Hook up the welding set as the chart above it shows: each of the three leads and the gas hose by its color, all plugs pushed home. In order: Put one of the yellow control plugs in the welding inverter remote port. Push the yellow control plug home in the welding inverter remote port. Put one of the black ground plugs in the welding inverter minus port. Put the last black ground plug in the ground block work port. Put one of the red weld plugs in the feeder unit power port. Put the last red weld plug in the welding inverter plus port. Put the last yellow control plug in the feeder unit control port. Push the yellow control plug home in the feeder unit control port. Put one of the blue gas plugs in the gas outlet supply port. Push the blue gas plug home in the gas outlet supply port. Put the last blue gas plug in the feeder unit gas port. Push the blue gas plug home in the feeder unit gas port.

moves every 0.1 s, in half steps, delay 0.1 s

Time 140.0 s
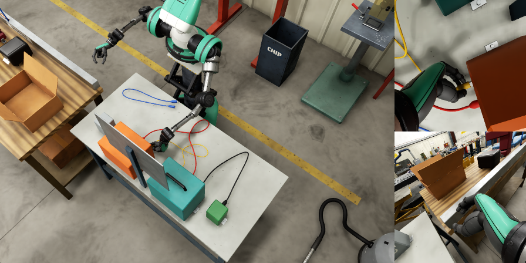C561 R331935633487557419401500516032t515523625i524570625m506571625r490540566l479539560e403930740 L424970492423554534454416530014t514469625i524441626m506440626r490458560l478460554e505927548

L497498497500498500500t504470488i497514494m499514493r500500499
L497498497t505467486i497516494m499516492r500499498l501499498
L496498495r500499497
L496500495t506466485i498517493m499517492
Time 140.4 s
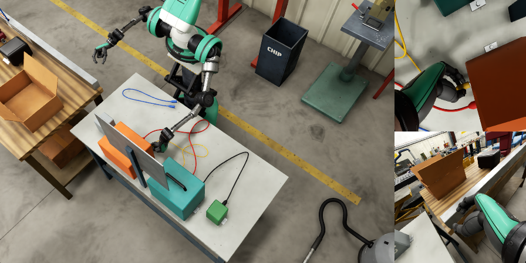C561 R331935633487557419401500516032t515523625i524570625m506571625r490540566l479539560e403930740 L424970491423554533454416530011t513468624i523442625m506440625r490458559l478460554e504927548

L495500497t507463482i497519492m499519490l500499499
Lt507459479i496520491m499521489r500499499l500499499
Lt508457477i495521490m501521488
L496498498
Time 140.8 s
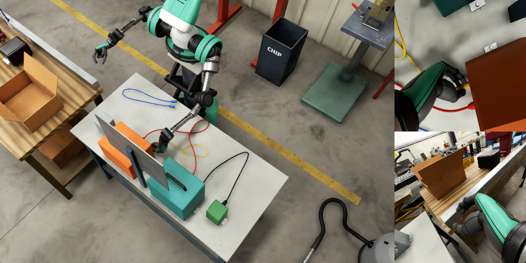C561 R332935633487557419401500516032t515523625i524570625m506571625r490540566l479539560e403930740 L423970491423555533454417530011t513467624i525443625m506440625r490457557l478458552e504926548

Lm498522488
hold
hold
Li502523490m500521489
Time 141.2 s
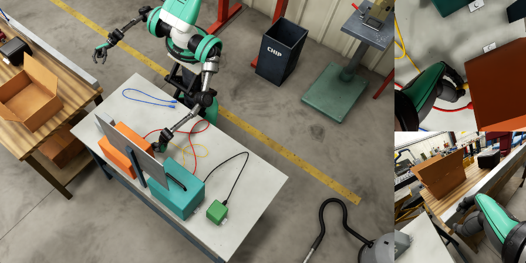C561 R331935633487557419401500516032t515523625i524570625m506571625r490540566l479539560e403930740 L423969490423554533454416530011t511467624i517442625m505441625r490457556l478458551e503926548

hold
L495500497
L491498492
L487496490i498521490m498522487
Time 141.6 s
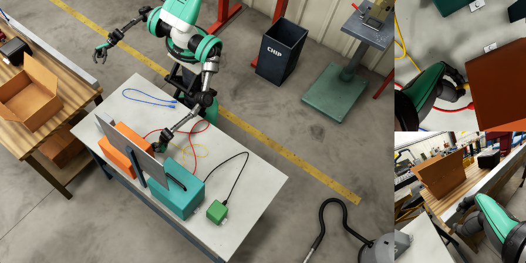C561 R332935633487557419401500516032t515523625i524570625m506571625r490540566l479539560e403930740 L423970490423555533453417530011t512467624i522442625m507440626r490457556l478458551e503926548

L487496490
L484494490
L484496490t511458478i502523489m499522488
L482496489
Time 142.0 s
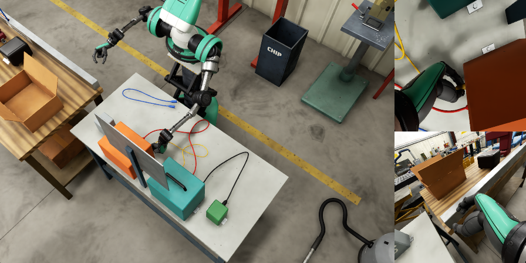C561 R332935633487557419401500516032t515523625i524570625m506571625r490540566l479539560e403930740 L422970489423555533453417529011t509467624i517442625m506441626r490457556l478458551e500924548

L481496487
Lt512458478i498521490m500522488
hold
L481494493
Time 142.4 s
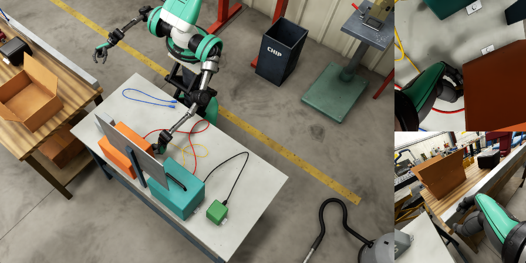C561 R332935633487557419401500516032t515523625i524570625m506571625r490540566l479539560e403930740 L422970488424555534453417529009t507466623i524444625m505440626r490457556l478458551e498922547

Li494517492
hold
hold
L480492496
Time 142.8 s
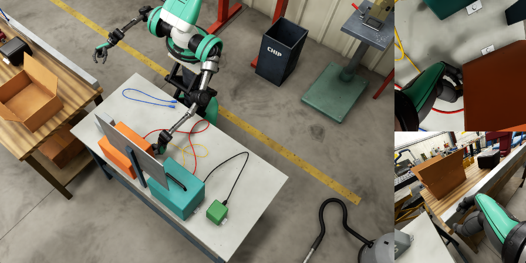C561 R332935633487557419401500516032t515523625i524570625m506571625r490540566l479539560e403930740 L422970488424555534452417529008t506466623i528446624m505440626r490457556l478458551e498922547

L479490497
L476490497
L475488498
L473488497
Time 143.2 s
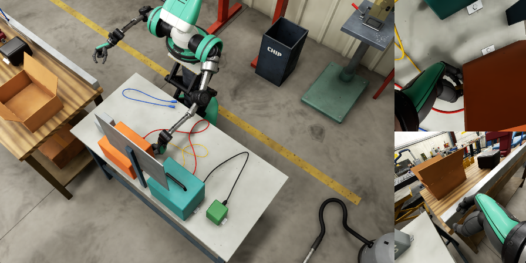C561 R332935633487557419401499516032t515523625i524570625m506571625r490540566l479539560e403930740 L422970488424556533452417528008t506466623i528446624m505439626r490457556l478458551e498922547

L472490495
hold
hold
hold
L480492498
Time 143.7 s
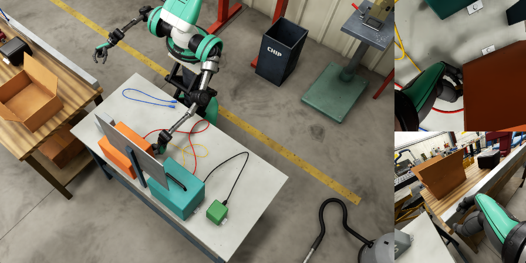C561 R332935633487557419401499516032t515523625i524570625m506571625r490540566l479539560e403930740 L422970488424556533451417528008t506466623i528446624m505439626r490457556l478458551e497922547

L486494502
L493496504
L498498507t510468486i493513494m500518491
L497498508t503488497i497504499m500506498
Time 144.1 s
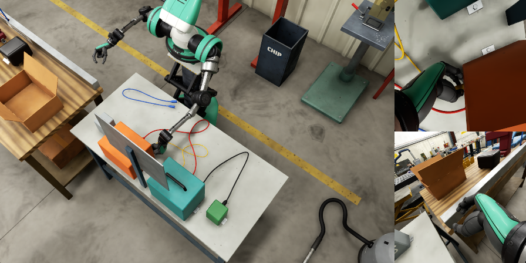C561 R332935633487557419401500516032t515523625i524570625m506571625r490540566l479539560e403930740 L422970488423555533453417529008t507466624i529446624m505439626r490457556l478458551e500924548

L495498507t499500500i499500500m499500500
Lt499501500i501500500m499499500
Lt499501499i501499499m500499499
Lt499501499i500499499m500498499
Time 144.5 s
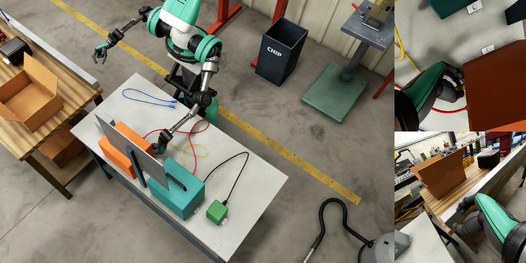C561 R331935633487557419401500516032t515523625i524570625m506571625r490540566l479539560e403930740 L422970489423555533453417530013t507468624i529443625m505437627r490457556l478458551e501925548

Lt501505500i499494500m500495499r500501502l500501501
Lt505508501i497488501m501491499r500502504l500502503
Lt506506501i495488501m501494500r500502506l501502506
Lt505503501i496493501m501499500r500500504l500501504
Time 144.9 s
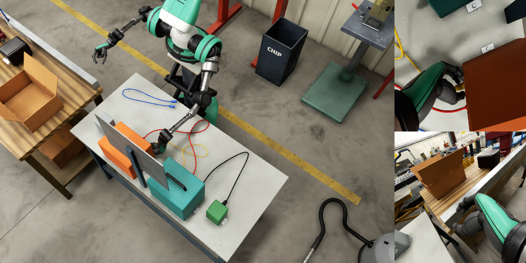C561 R331935633487557419401500516032t515523625i524570625m506571625r490540566l479539560e403930740 L422970489423555533454417530027t510474624i528434625m506430626r490458559l478460553e501925548

L503500500498500501500t503500500i497499500r500500503l500500503
L503500503490494501500t502499500i499502500r500500502l500500502
L502498506480488501500m500501500
L503496510474484501500t501500500r500500502
